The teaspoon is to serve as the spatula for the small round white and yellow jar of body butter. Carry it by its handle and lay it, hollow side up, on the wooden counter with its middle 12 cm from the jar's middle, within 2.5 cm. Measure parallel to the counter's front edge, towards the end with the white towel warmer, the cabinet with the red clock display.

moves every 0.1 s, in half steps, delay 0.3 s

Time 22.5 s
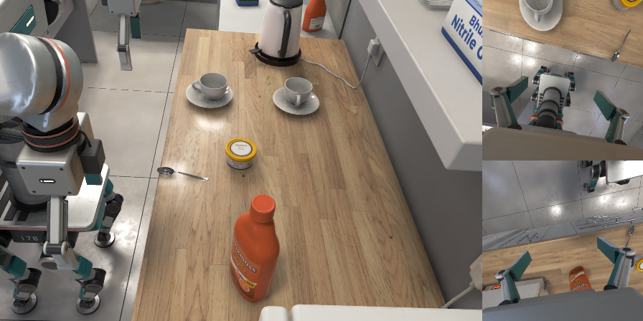C544 R446626338500600500498500600144e367586323 L439631471500600499503499400144e429583553

hold
R502502505
R505508516500498500487
R513516536500490500500
R521528560499478502477
R528536577500458504500
R532542588499436506474
R531540585499418506500
R528536577498410508480e553480529
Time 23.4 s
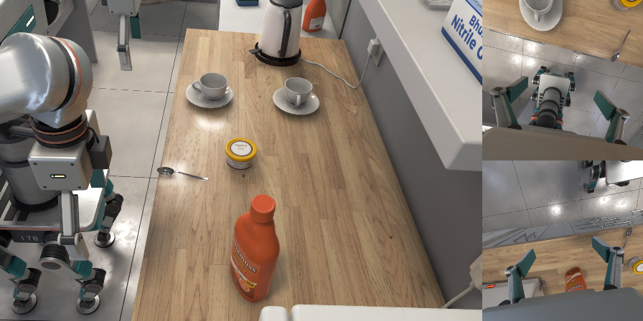C544 R449629345499600499490500600109e372585324 L439631470500600499503499400144e429583552

R526530569496408507500e548482529
R524530564497408505481
R524530564496408504500
R523528561496408504481
R523528561494410504500
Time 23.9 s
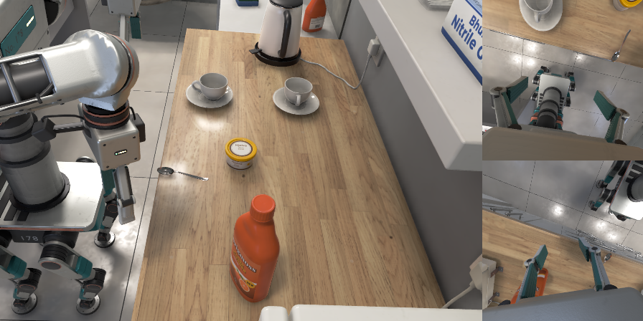C544 R455637361494600495437500577071e383580331 L439631471500600499503500400144e429583552

R523528561493410501486e539488529
R525528562493412501500e537492525
R523528561494410499496
R523530561494412499500
R523530561494412499500
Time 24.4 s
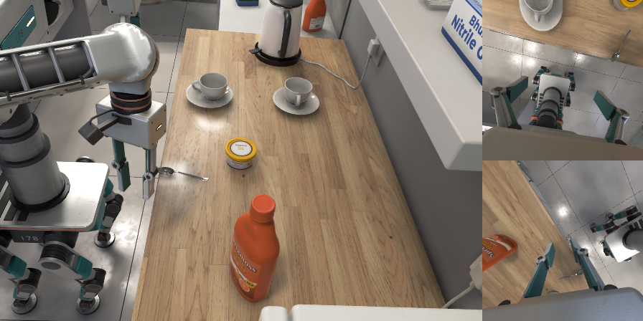C544 R459643373496599488404500528032e390576337 L440631471500600499503499400144e429583552

R524528559493412496500
R524528559493412496500e526504515
R524530559494414495500e522508509
R524530559496414496500e522514505
R524532559496414494500
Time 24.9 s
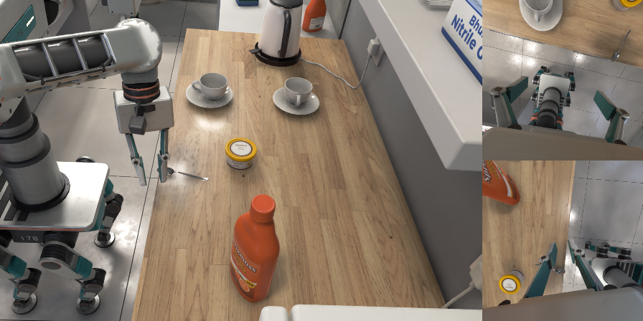C544 R465649387507598483409500458028e398575343 L440631471500600499503499400144e429583552

R525534562496414494500
R528540570497416492500
R530550582497420492500
R533560586499436493500e553528524
R530566582500456496500
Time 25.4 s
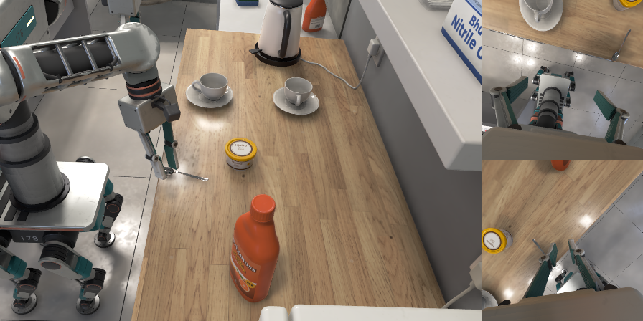C544 R470655398519597487446499416028e402577344 L440631471500600499503499400144e429583553

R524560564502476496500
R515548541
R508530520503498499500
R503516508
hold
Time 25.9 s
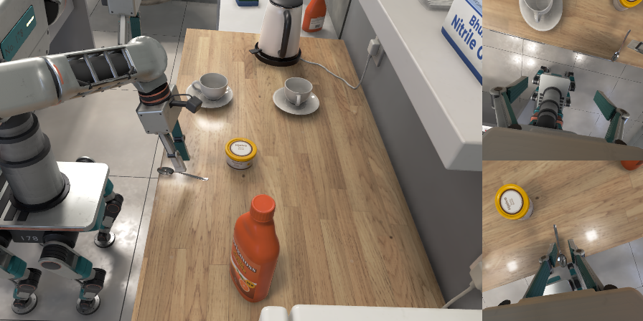C544 R476668416527596496487499401028e414582352 L440631471500600499503499400144e429583552

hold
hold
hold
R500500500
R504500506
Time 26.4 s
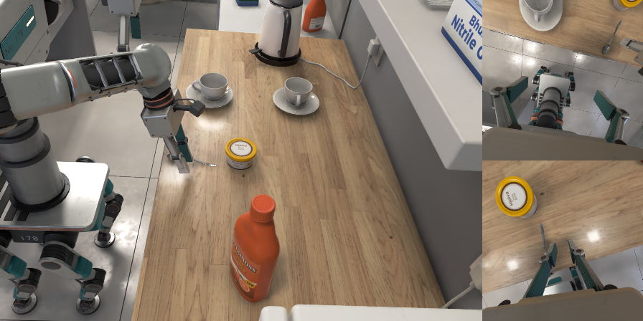C544 R477671417527596496487500401028e415583352 L440631471500600499503499400144e429583553

R509500518500500504500
R514502534501500512500
R520504548502500519500e545514549
R522512558504502524500e562552542
R523520561504502524500e577604530
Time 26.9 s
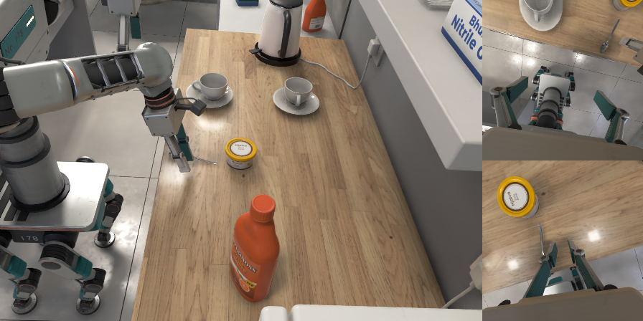C544 R478671420525597497487500401028e417582355 L439631470500600499503499400144e429583553

R520530550504502520500e569622515 Le500500500
R514538534e549608505
R507536517e527570500
R503530508e513542497
R501520503
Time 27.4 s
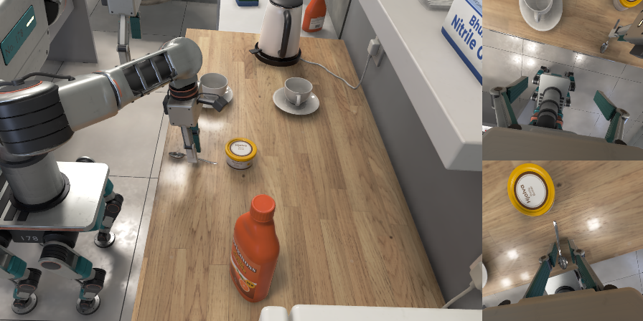C544 R482675430511599498486500401028e428595361 L440631470500600499503499400144e429583552

R502514501
R500508500
R500506500
hold
R500506500500500500490
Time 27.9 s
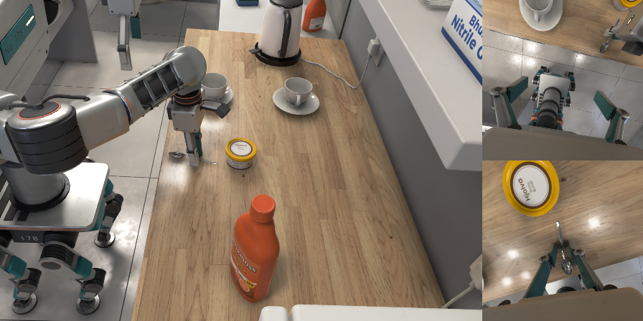C544 R482680432510599499486500401028e432605361 L439631471500600499503499400144e429583553

R500506500500500500490
R500506500500500500490
R500506500500500500476
hold
hold
hold
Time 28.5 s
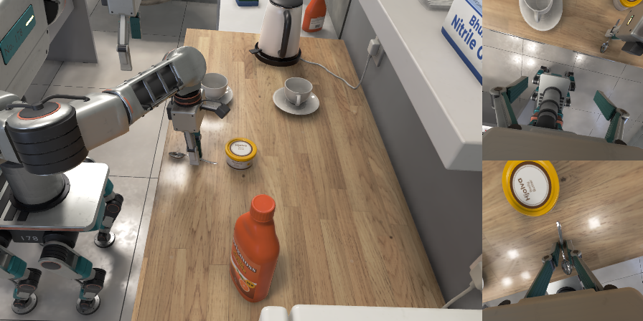C544 R482680432510599499486500401006e432605361 L439631471500600499503499400144e429583553

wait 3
R498492499503500499500
R496478496508500497500e482482478
R481456484515500496500e463466454 Le499500502
R468440466521500497500e441452435
R456436444519500498500e422448418
R458440427516500499500e420460419
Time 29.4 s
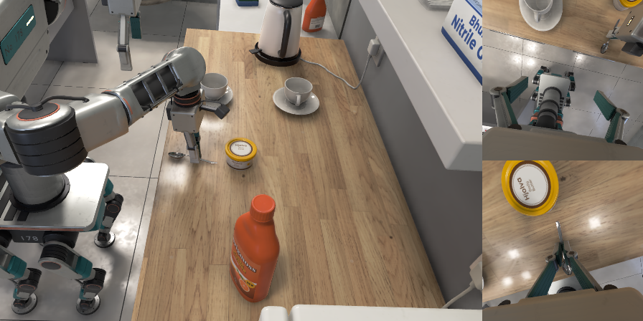C544 R482678431511599501486502401005e430603358 L440631471500600499503499400144e429583553

R485442423506500501500
R522442430
R566442444497496501500
R599446456497492501500
R619462464500488500500e537496546
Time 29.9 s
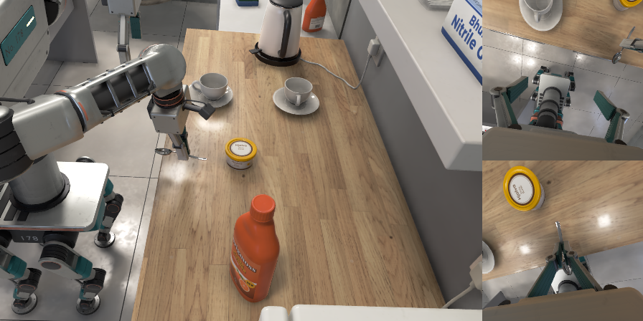C544 R475667420513598512486514402005e417596345 L439631471500600499503499400144e429583553

R628480468505486498500
R627512465508484497500
R619538464508486497500
R595566463504490497500
R568578467502494496500
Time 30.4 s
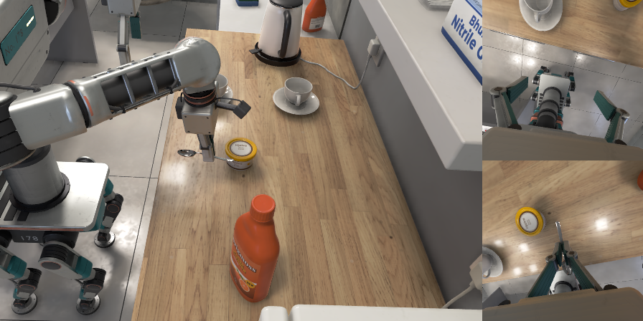C544 R494657411510599513492514401005e420593351 L439631471500600499503499400144e429583552

R539572477e521544506
R519556485e511534496
R507532495e504520496
Re500510496
hold
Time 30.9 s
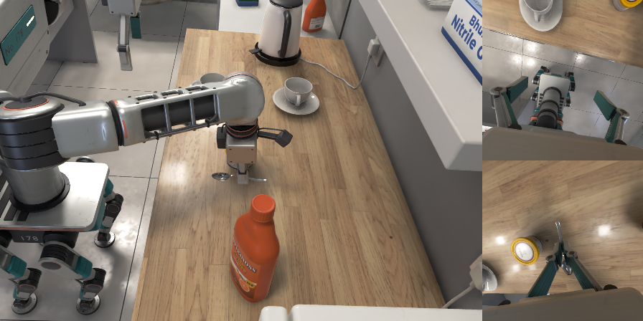C544 R513668404510598518499518402005e429601358 L440631471500600499503499400144e429583553

hold
hold
hold
R500508500
R500516500
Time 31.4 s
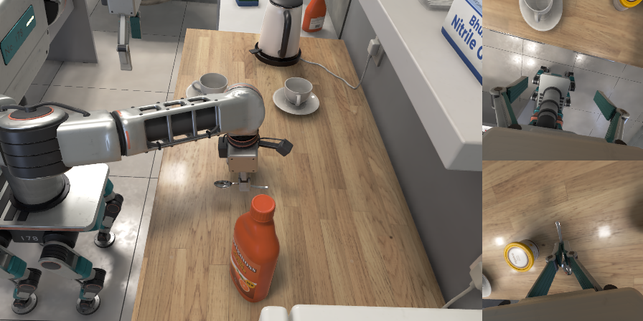C544 R514672403511598517499518402005e429604357 L440631471500600499503499400144e429583553

R500528500
R500534500
R500532500
R498524499
R500516500
R500512500
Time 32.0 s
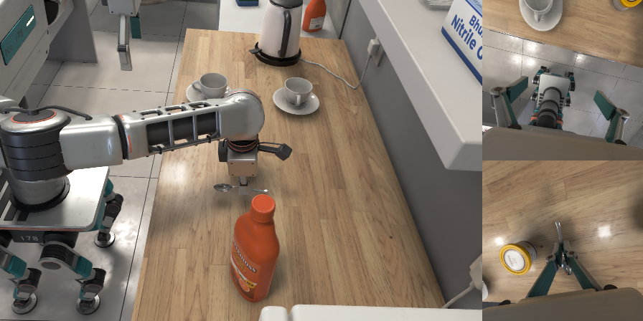C544 R514677403511598517499517402005e430606357 L440631471500600499503499400144e429583553

hold
hold
hold
R500502500500500500516
hold
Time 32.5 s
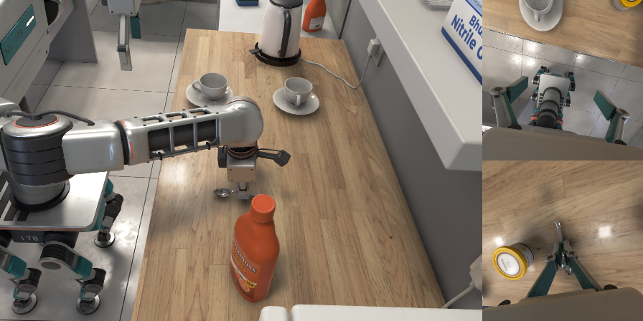C544 R514680403511598517499518402005e430607357 L439631471500600499503499400144e429583553

hold
hold
hold
hold
R499500497
R499490497
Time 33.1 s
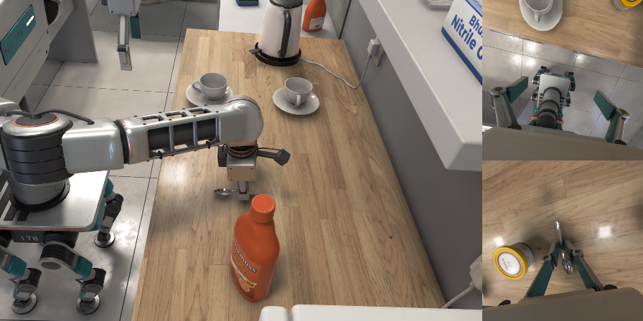C544 R514679403511598517499518402020e430607357 L439631471500600499503499400144e429583553

R497472492500500500503
R494446490
R484422487500500500524
R472404484
R460402482499500502521
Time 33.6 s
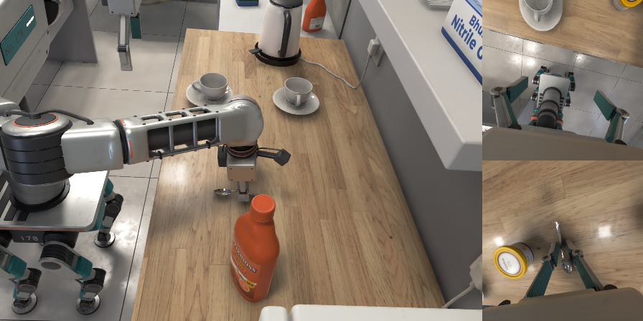C544 R513677402511598517499518402024e429605356 L440631470500600499503499400144e429583553

R452412485
R452434489e465470471
R462456492e474484476
R476476495e485492486
hold
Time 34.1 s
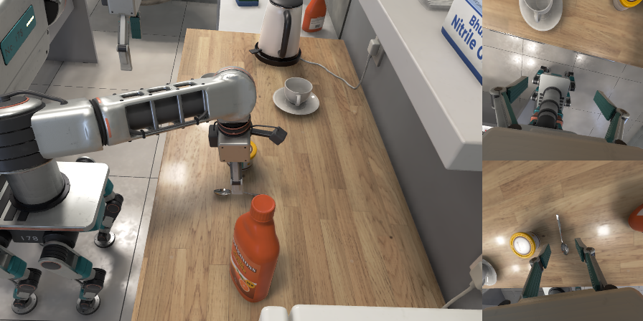C544 R508660399511598517499517402059e424596353 L439631471500600499503499400144e429583553

hold
hold
R500500500
hold
hold
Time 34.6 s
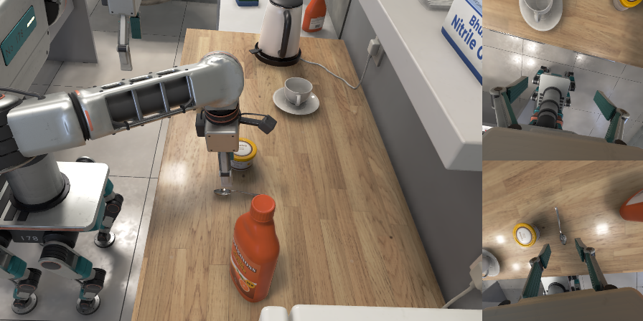C544 R502654398511598517499517401059e420594350 L439631471500600499503499400144e429583553

hold
hold
R500500500
hold
hold
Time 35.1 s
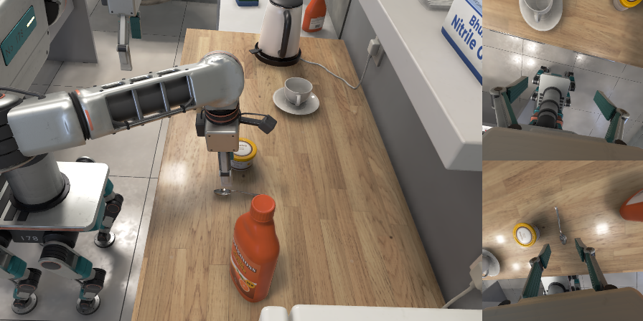C544 R502654398510598517499517401059e420594350 L439631471500600499503499400144e429583553

hold
hold
hold
hold
hold
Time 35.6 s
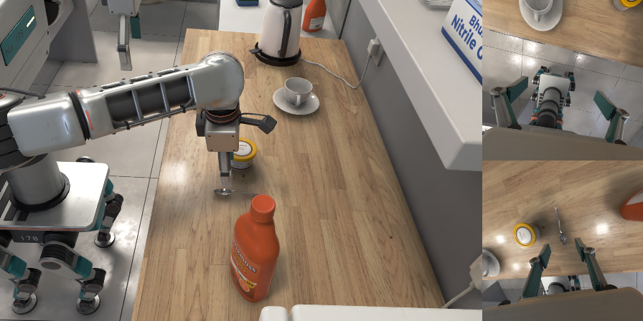C544 R502654398510598517499517401059e420594350 L439631471500600499503499400144e429583553

done
